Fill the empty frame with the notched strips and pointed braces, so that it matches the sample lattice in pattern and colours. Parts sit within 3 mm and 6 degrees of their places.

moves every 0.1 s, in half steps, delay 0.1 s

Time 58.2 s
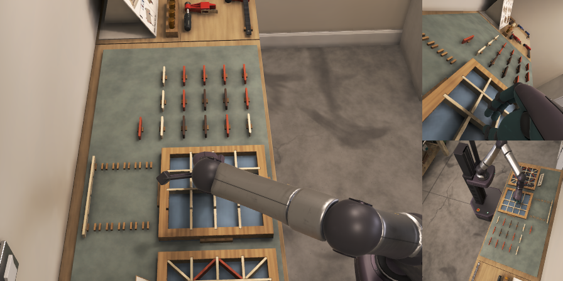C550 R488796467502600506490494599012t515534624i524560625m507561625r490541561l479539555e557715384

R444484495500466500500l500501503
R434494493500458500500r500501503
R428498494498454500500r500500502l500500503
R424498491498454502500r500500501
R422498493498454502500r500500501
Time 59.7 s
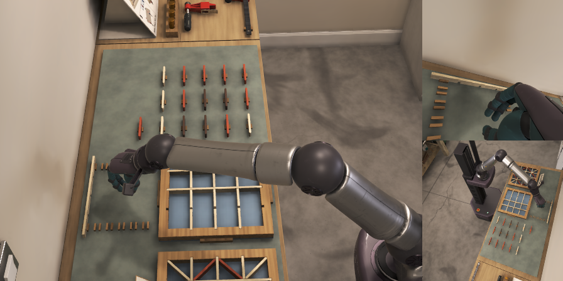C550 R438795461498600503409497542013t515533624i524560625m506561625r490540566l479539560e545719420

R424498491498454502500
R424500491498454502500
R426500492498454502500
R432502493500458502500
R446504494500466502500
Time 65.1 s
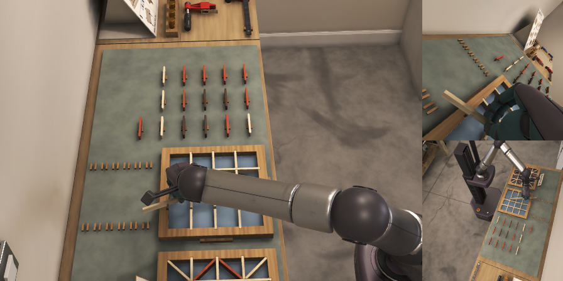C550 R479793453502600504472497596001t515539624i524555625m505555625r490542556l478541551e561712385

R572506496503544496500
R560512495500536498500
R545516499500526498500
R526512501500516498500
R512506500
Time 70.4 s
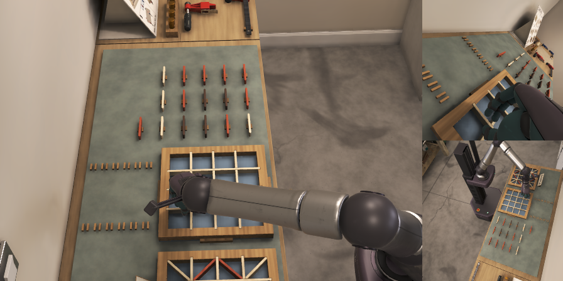C550 R474794446500600503459498591013t515533624i524561625m506560625r490541565l478540558e562711386

R434498473500452502500
R434498475500452502500
R434498475500452502500l500499501
R434498475500452502500
R434498475500452502500
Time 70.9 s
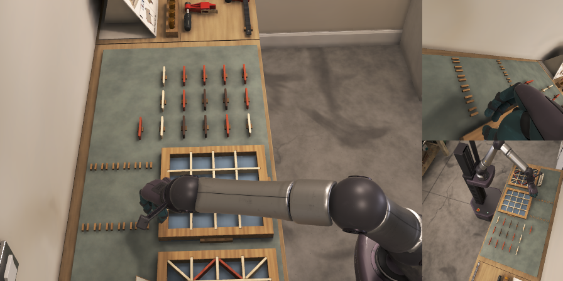C550 R458794440499600502429497570013t515533624i524561625m506560625r490540566l479539560e558711395

R434498475500452502500
R434498475498452502500
R434498475498452502500
R434498475500452502500
R434498473500452502500
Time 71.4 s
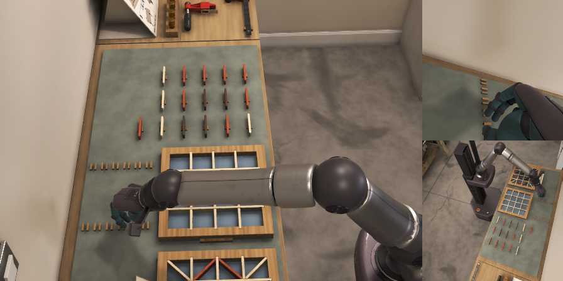C550 R443794434498600501408497540013t515533624i524561625m506560625r490540566l479539560e551713407

R434500473500454500500
R438500476498456500500
R441502478498458502500
R452506483498464502500
R466508487500474502500
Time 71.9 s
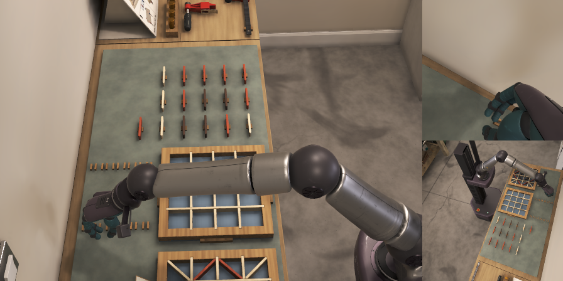C550 R428795428498600500400498506013t515533624i524561625m506560625r490540566l479539560e542722419

R481506492500486502500
R493502497500494502500
hold
hold
hold
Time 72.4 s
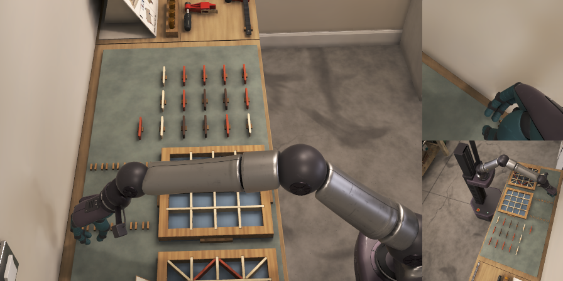C550 R425796427497600500400497497013t515533624i524561625m506560625r490540566l479539560e540724422

hold
hold
R504498499
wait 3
B499499500
B498495500
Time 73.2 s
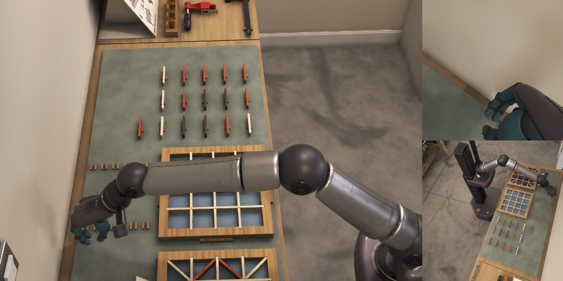C550 R425796426497600500400497497013t515533624i524561625m506560625r490540566l479539560e540724422

B495487500
B491478500
B487468500
B484460500
B481453500
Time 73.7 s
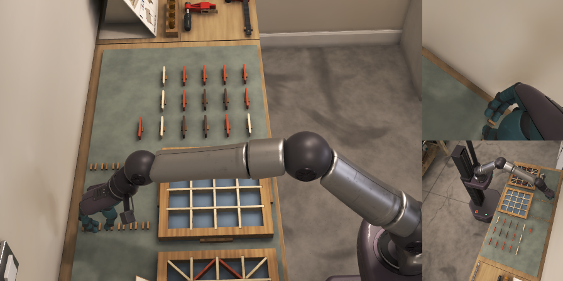C550 R430796439497600500400497497013t515533624i524561625m506560625r490540566l479539560e545724435

B479447500
B477442500
B475438500
B474436500
B474435500
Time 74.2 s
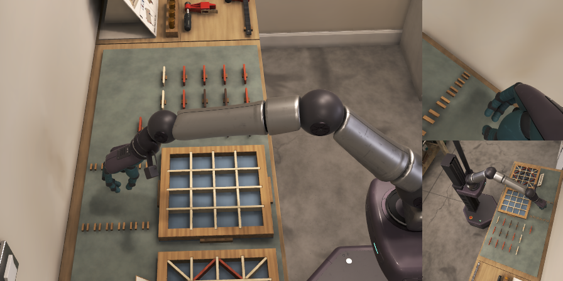C550 R441796471497600500400497497013t515533624i524561625m506560625r490540566l479539560e556724466

B474435499
B475437499
B476440500
B478444500
B480450500
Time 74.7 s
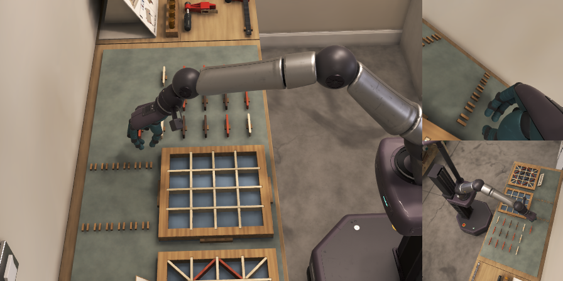C550 R453796504497600500400497498013t515533624i524561625m506560625r490540566l479539560e568724499

B483457500
B486465500
B489473500
B493482500
B497491500
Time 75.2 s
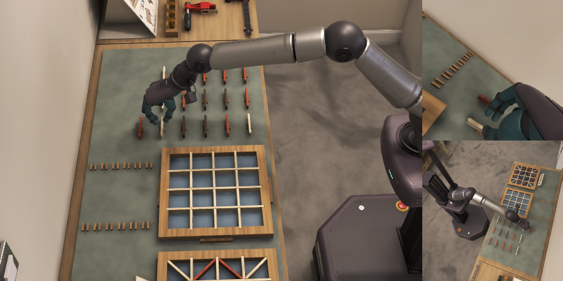C550 R460796522497600499400497498013t515533624i524561625m506560625r490540566l479539560e574724517

hold
hold
hold
hold
hold
hold
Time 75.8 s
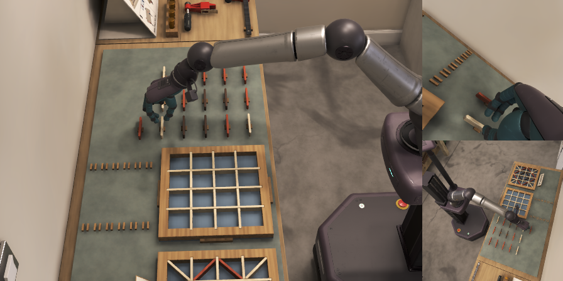C550 R460796522497600500400497498013t515533624i524561625m506560625r490540566l479539560e575724517

hold
R502512500
R500526500
R500536500
R500534500
R502528500
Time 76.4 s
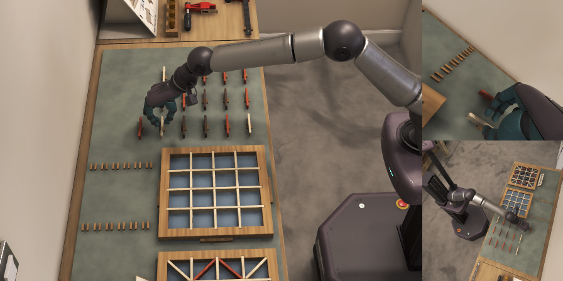C550 R459801522497600500400497498013t515533624i524561625m506560625r490540566l479539560e573726518

R502522500t500504500i500495500m501496500
R502514500
Ri500495500m500495500
R502502500t500504500i500494500m500495500
Rm500495500
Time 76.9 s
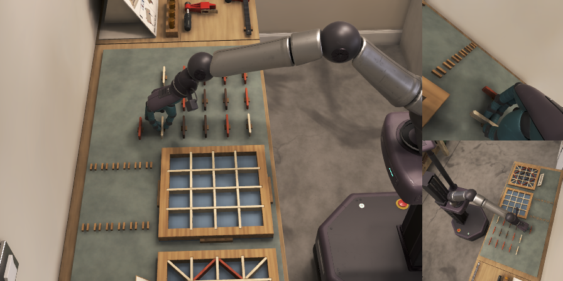C550 R459804522497600500400497498004t515536624i524555626m506555625r490540566l479539560e573727518

Rt500502499i499498499m500499499
Rt501509496i498496497m499497497r500501498l500501498
R504494501t502515494i498493496m499494496r500500497l501500497
R504484501t502516494l501500497
R502470500m500493497r500500497l501501497
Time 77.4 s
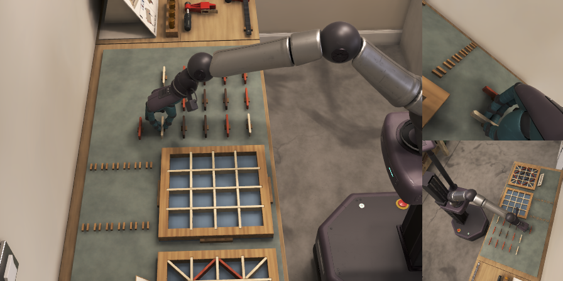C550 R459804522497600500400497498001t515538623i524554625m506555625r490540563l479539557e573726518

R502462498t501514495i498492497r500500497l501501497
R506456481502506500500r500500497
R510456459502512500500r500500497l500500498
R517466426502520500500
R521480404504528499500r500501497l500500498
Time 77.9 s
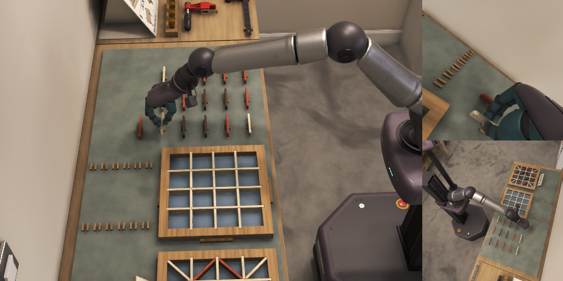C550 R461796516497600501400497504001t515538623i523554625m507555625r490540559l479540554e576723511

R523490382504534499500
R525494372506538499500
R528496367506540499500r499501499l500501499
R528498367506540499500
R528498367504540499500
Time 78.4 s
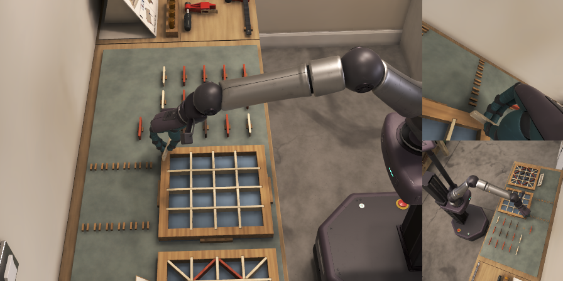C550 R466795489499600505405497531001t515538623i523554625m507555625r490541557l479541552e580724484

R526498367504540499500r500501499l500501499
R528498367504540499500
R528500367505538497500
R526502375505536497500
R523506384504534499500
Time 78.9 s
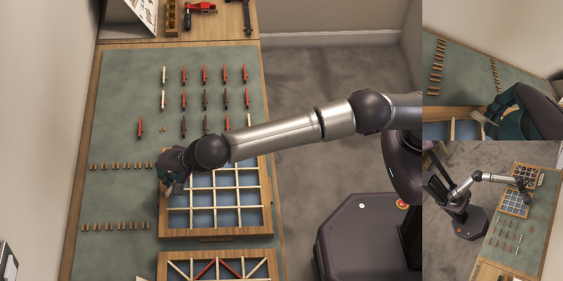C550 R471795459502600509418496558001t515538623i523554625m507555625r490542556l478542551e580738465

R520512406504528499500
R518516430502522498500
R512512462
hold
hold
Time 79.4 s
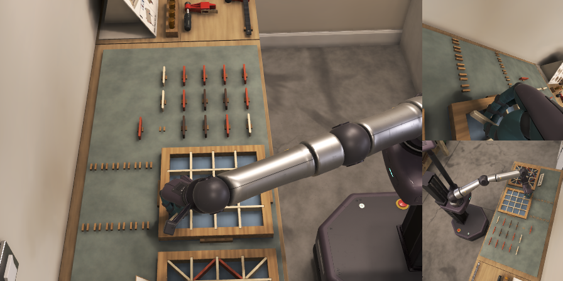C550 R474797444504599511428495569001t515538623i523554625m507555625r490542556l478542551e573755462

hold
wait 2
R504498503
R504500503
R504504503500500498500
R502508502501500496500
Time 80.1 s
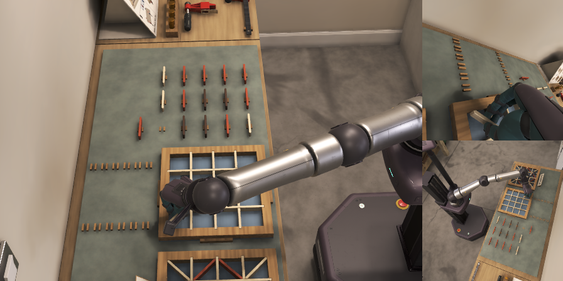C550 R474797444504599511428496569001t515538623i523554625m507555625r490542556l478542551e573755462

R502512502
R500510502498500500500
R500506500495500505500
R500500498490500508500
R502498500490500510500
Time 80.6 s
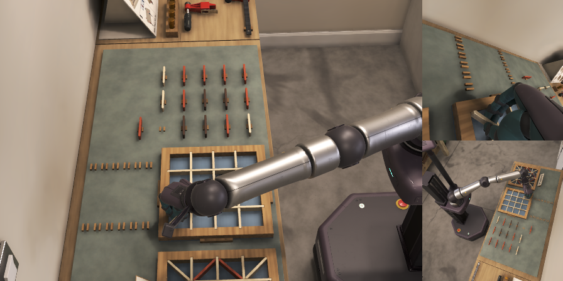C550 R473800444504600508428497569001t515538623i523554625m507555625r490542556l478542551e573755462

R506500499490500508500
R506502499493500507500
R506502501495500505500
R503506505
R503508505t503513495m499493496r500501500
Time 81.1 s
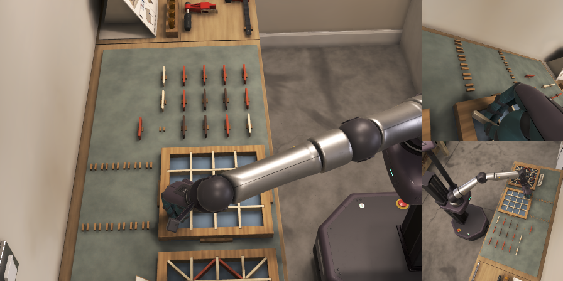C550 R474800444499600503428497569001t515538623i523554625m507554625r490542556l478542551e578747460

R503512505
R504512503
R504512503
R504508503
hold
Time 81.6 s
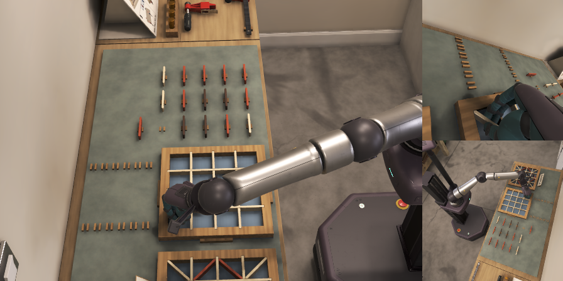C550 R474803444499600503428497569001t515538623i523554625m506554624r490543556l478542551e579747459

hold
hold
Rt502510497i499494498m499494498
R502498502t501503499i500498499m500498499
Rt500499500i500501500m500501500
R502496502t500497500i500503500m500503500
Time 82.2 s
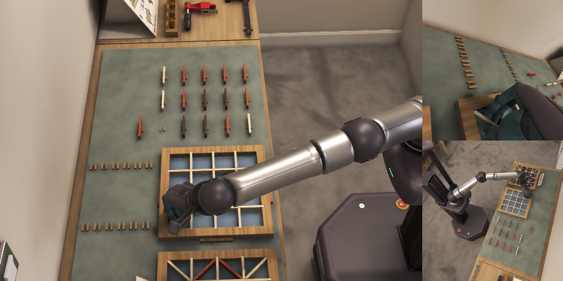C550 R474803444499600503428497569003t515537623i524555625m506555625r490543556l478542551e579747459

R502492502
R502484502
R504474503i500503500m500503500r500499502l500499502
R503464505t500499501i500503500r500499504l500499503
R509460518500496500500l501497504
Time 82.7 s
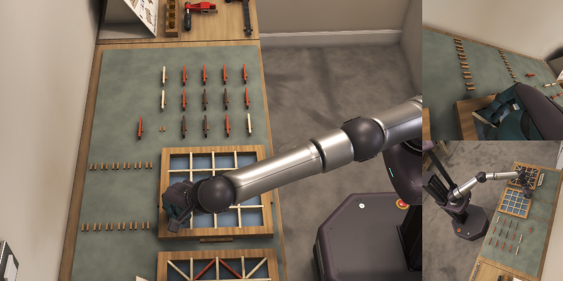C550 R474800444499600503428497569010t515535624i523559625m506559625r490542558l478541553e579747460

R517462540500490500500t500499500r500499506l501499505
R528472567500482500500t500499500m500501500
R536480588500476502500r500499505l500500503
R543490604498470502500
R549496615498468500500l500500502
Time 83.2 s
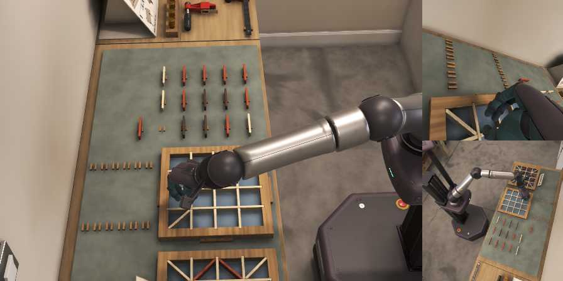C550 R479794458498600503419497559012t515533624i524560625m506561625r490540565l478539558e590728464

R552500620500466500500
R552500622500466500500
R550498622500466500500
R550498620500466500500
R548498619500466500500
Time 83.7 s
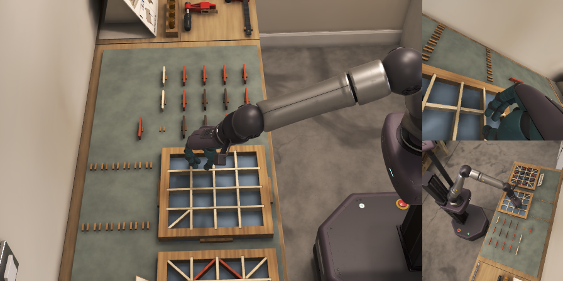C550 R490794484498600502407497535012t515533624i524560625m506561625r490540566l478540559e600710481

R550500620500466502500
R548498621500466502500
R548498619500468500500
R547498615500468500500
R542502606500470500500
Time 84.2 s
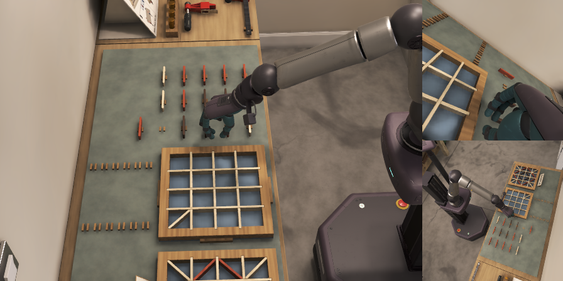C550 R501795510497600501401497511012t515533624i524560625m506561625r490540566l478540559e607701505

R536504588500476502500
R526506566500482500500
R517504538500488500500
hold
R503500505
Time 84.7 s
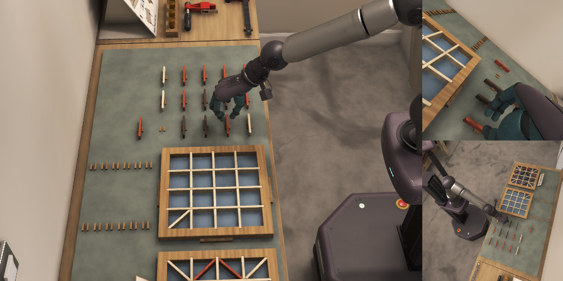C550 R506796523496600500400496497012t515533624i524560625m506561625r490540566l478540559e610699518

hold
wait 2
R502514502
R504526503498502500500
R504538503
R504538503
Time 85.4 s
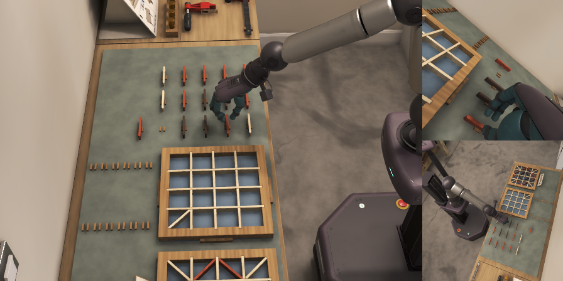C550 R506799523497600500400497498012t515533624i524560625m506561625r490540566l478540559e609700519

R502532500
R502524500t500504500i500495500m500496500
R502512500
R502508500t500504500i500495500m500496500
Rt500504500i500495500m500495500
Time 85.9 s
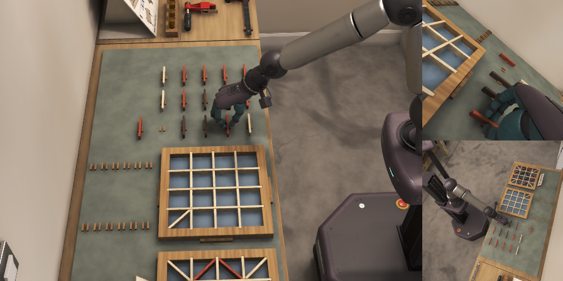C550 R506804523497600499400497498006t515536624i524556625m506557625r490540566l478540559e606701520

Rt500502500i500499500
Rt500500499i500498500m501500500
R502498500t501507497i499496498m500498498
R502492500t501514495i498493497m499496497r500500497l500500498
R502484500t502517494i498491496m499493496l501500497
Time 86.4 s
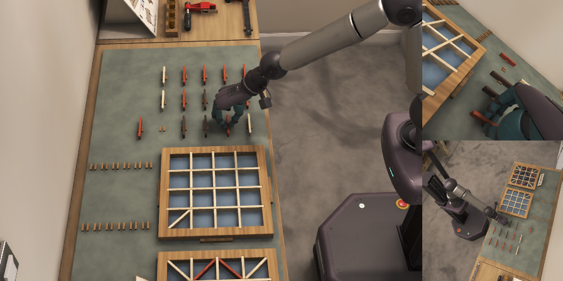C550 R506805523497600499400497498003t515537624i524555626m507556625r490540566l478540559e606702520

R502472500
R502464498m500493497r500500497l501501498
R497458483502494500500l501500498
R494458460502488500500r500500497l500500498
R486468426504478501500
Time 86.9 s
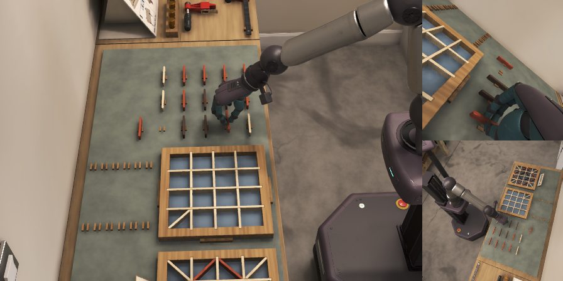C550 R505798522497600500400497496001t515539624i524554625m507555625r490540561l479540555e609700518

R481478398504472503500r500500497l500500498
R475488377504466503500
R475496369504464503500r500501498l500501498
R475498367504462503500
R475498367504462503500
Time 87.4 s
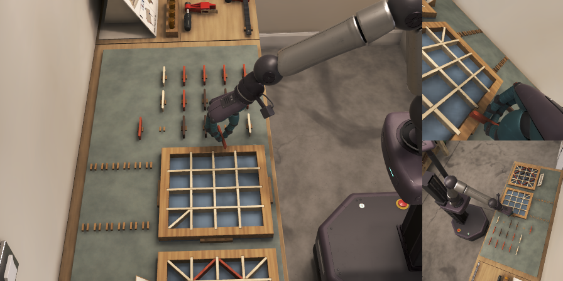C550 R500795498495600502404496473001t515539624i524554625m507555625r491541558l479540553e605702514

R475498367504462503500r499501499l500501499
R475498367504462503500
R475498367504462503500
R475498369503462505500r500501499l500500499
R474502373503464505500
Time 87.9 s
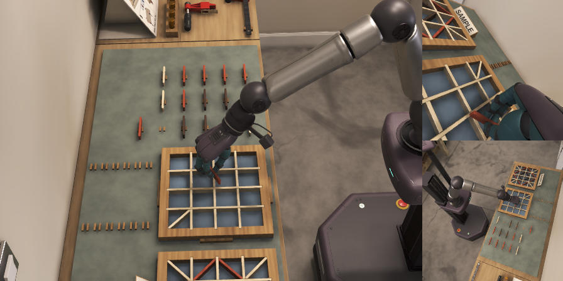C550 R494795468493600504416496446001t515539624i524554625m507555625r490542557l478542552e594707508

R477506379504466503500
R481510400502472502500
R488514426502478502500
R494510460
hold
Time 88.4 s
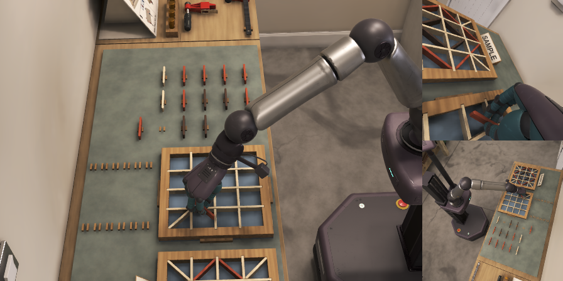C550 R489797445490599504430496429001t515539624i524554625m507555625r490542556l478541551e585715502

hold
hold
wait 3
R501498504
hold
hold
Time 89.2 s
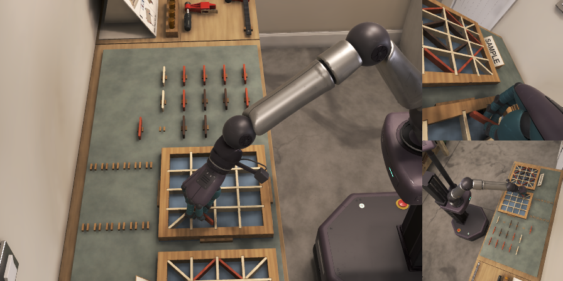C550 R488797444489599504431496428001t515539624i524554625m507555625r490542556l478541551e584715502

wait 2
R502502502500504500500t503515495m499492496r500501500
R502506502500508500500
R504510501500508500500
R504510501
R504508499496502497500
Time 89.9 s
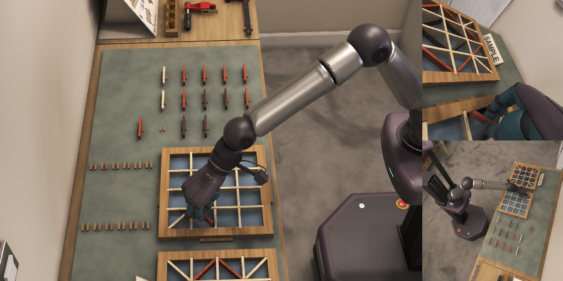C550 R489799444490599505428496431001t515539624i524554625m506555625r490543556l478541551e585715501

R504504499493500493500
R506500501492500490500
R504498503490500490500
R505500505491500492500
R503502505493500495500
